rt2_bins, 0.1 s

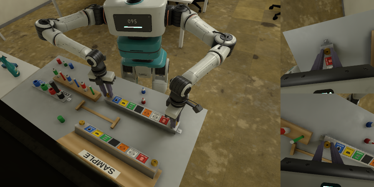R 421 -114 66, 1 0 -100, 6 100 0, 25. L 544 269 67, 0 0 -100, 92 -38 0, 25. Base. Camera 949 248 771, -61 -20 -77, -20 97 -9

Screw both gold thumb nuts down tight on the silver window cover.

0 128 128 128 128 128 84 254 128 128 128 128 129 83 254 128 128 128
